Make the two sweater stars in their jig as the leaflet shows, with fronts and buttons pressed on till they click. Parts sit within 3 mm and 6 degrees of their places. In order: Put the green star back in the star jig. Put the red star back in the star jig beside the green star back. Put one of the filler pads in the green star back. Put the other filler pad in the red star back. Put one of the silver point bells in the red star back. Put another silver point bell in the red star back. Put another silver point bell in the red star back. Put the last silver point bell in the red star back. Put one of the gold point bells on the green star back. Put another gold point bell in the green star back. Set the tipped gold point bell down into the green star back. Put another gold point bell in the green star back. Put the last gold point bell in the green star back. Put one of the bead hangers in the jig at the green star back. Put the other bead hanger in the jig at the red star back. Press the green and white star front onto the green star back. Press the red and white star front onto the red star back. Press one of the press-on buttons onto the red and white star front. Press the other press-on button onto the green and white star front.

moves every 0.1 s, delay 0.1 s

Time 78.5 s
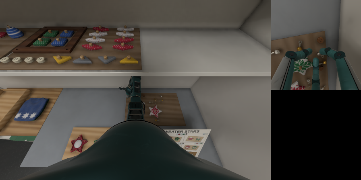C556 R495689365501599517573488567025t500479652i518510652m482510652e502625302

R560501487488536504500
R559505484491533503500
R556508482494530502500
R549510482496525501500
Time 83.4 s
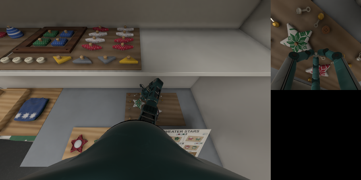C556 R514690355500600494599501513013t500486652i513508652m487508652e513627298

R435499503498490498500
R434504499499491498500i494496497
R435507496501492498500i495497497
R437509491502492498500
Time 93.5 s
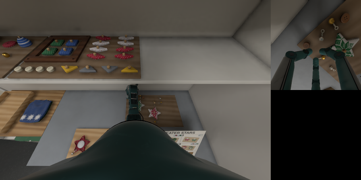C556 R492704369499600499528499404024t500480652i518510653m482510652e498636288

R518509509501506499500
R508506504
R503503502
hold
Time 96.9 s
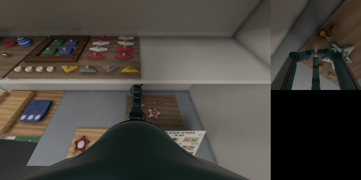C556 R498706371500600500522500402012t500486652i512507652m487508652e500635290

R497498499500499500500
R492496497499498500500t500506497i491495495m508495496
R481491492498495499500t500505497i492496495m507496496
R470487485497491499500t500505498i493496496m507496497
R458486476497488498500t500504498m506496497
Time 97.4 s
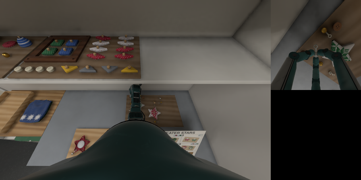C556 R492703369501600498527498404013t500486652i512507652m487508652e497636287

R450487468497486497500i493497497
R447492462498485497500i494497497
R447497459498485498500
R449501455499486500500
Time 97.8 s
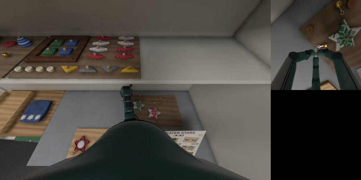C556 R468699353506600496549493413013t500486652i513507652m486508652e490641276

R453503453499487501500m506497497
R455503451499487502500i494497497
R457501450499486504500
R458499447499485504500
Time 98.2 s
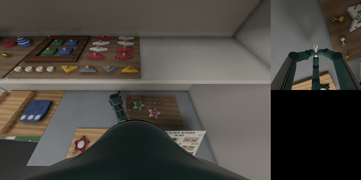C556 R451699335506600497563494423013t500486652i513507652m486508652e488645262

R460499446500484502500
R461500445500482501500
R462500445500481501500
R463500444500481501500
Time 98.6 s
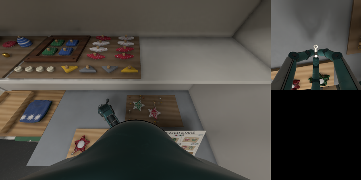C556 R434699311504600498581496441013t500486652i513507652m486508652e490647253

R465499443499481501500
R467497443499481501500
R468496442499481501500
R469497441499481502500
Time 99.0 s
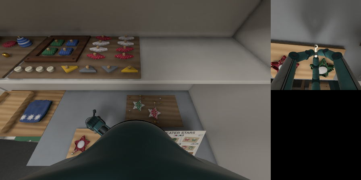C556 R419698287504600500594497466013t500486652i513507652m486508652e490647248

R470500441499481502500
R471505442499482502500
R473510444499483502500
R478513451499486502500
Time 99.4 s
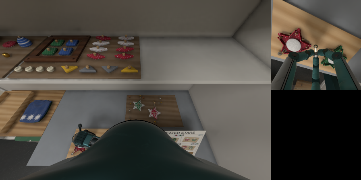C556 R405700259501600501600499496013t500486652i513507652m486508652e486647246

R484514460499489501500
R490512475499493501500
R495508489499496501500
R498505497
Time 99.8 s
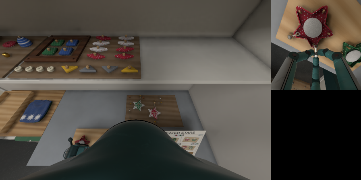C556 R401704248501600501600499507013t500486652i513507652m486508652e484646245

hold
hold
hold
hold
R500501501
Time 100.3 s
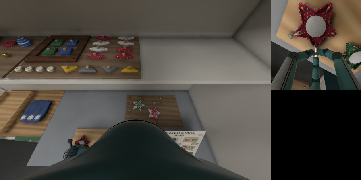C556 R400705247500600500600500508013t500486652i513507652m486508652e483646245

R500503501
R500506500
R500509500
R500510500
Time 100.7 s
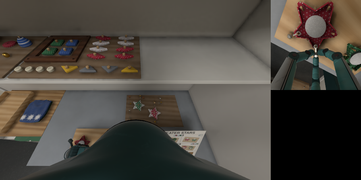C556 R400708247500600500600500508013t500486652i513507652m486508652e483646245

R500508500
R500505500
R500503500
hold
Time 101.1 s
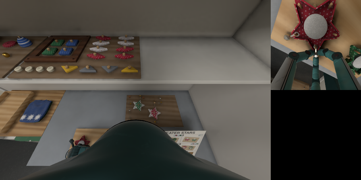C556 R400710247500600500600500508013t500486652i513507652m486508652e483646245

hold
hold
Rt500502500i497499499m503498499
Rt500501500i499500500m501500500
Rt500499500i501500500m499500500
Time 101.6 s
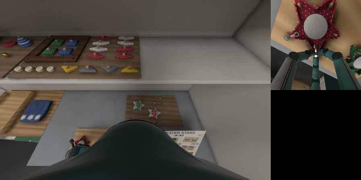C556 R400710247500600500600500508014t500485653i513508653m486508652e483646245

Rt500498500i501501500m499501500
Rt500497499i502501499m498501499
Ri503501500m497501500
Rt500497500i503502500
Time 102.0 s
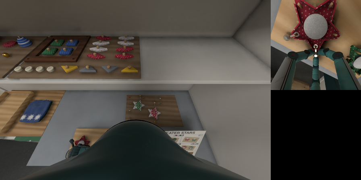C556 R400710247500600500600500508019t500483652i515509652m484509652e483646245

Rt500497500
Ri502501500
Rt500499500
R500498500
R500493500
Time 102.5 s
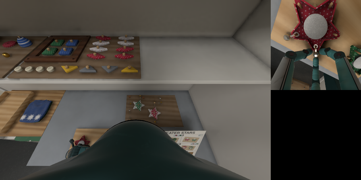C556 R400710247500600500600500508024t500480652i518510652m483510652e483646245

R502484502500499500500
R506471504500498500500
R521468512500496500500
R542477525500493499500
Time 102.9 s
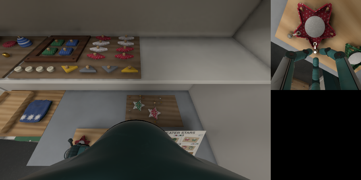C556 R404700250500600500599500511024t500480652i518510652m483510652e487647245

R553488531500491499500
R550496529500492500500
R540502523500494500500
R527505516500496499500
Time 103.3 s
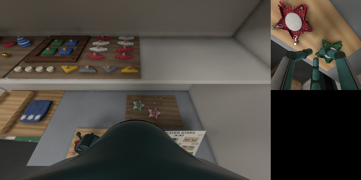C556 R422697260499600500598501521024t500480652i518510652m483510652e502647242

R516505510500497499500
R507504505
R503503502
hold
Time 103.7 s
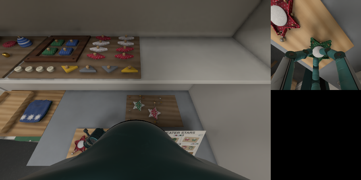C556 R428699264500600500597500525024t500480652i518510652m483510652e505647241

hold
hold
hold
B500500498
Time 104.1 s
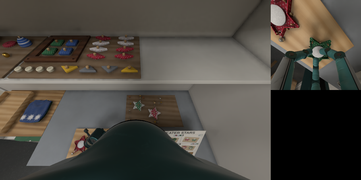C556 R428699264500600500597500525024t500480652i518510652m483510652e505647241

B498500491
B497500481
B495500470
B493500461
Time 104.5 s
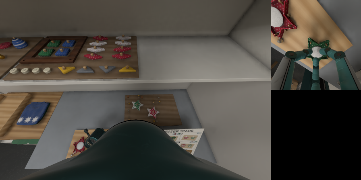C556 R428699264500600500597500525024t500480652i518510652m483510652e505647241

B491500453
R500500500 B490500445
B489501437
B488501431
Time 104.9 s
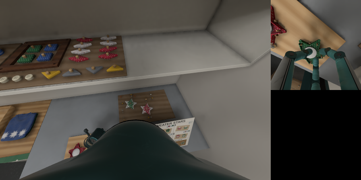C556 R428699264500600500597500525024t500480652i518510652m483510652e505647241

B487501426
B486501423
R501500500 B486501420
B486501419
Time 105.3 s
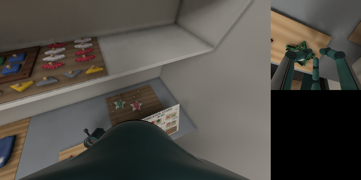C556 R428699264500600500597500525024t500480652i518510652m483510652e505647241

B486501418
B485501419
B486501421
B487501426
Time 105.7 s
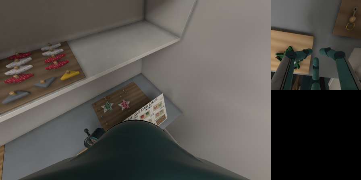C556 R429699264500600500597500525024t500480652i518510652m483510652e505647242

B488501430
B488501436
B490501443
R499500500 B491501452
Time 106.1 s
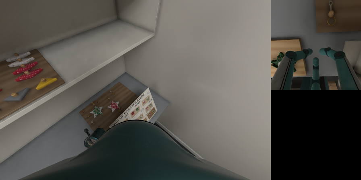C556 R429699264500600500597500525024t500480652i518510652m483510652e505647242

B493501460
B495500470
B496500479
B498500489
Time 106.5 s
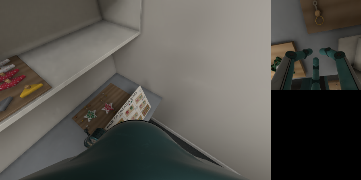C556 R428699264500600500597500525024t500480652i518510652m483510652e505647241

R500500499 B496500499
B488500510
B474500521
B461499531
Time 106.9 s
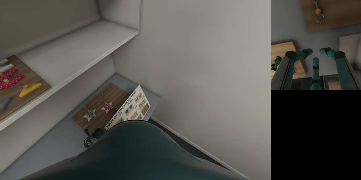C556 R428699263500600499597500525024t500480652i518510652m483510652e505647241

R499499495 B450498540
B442498545
B438498547
B437498548
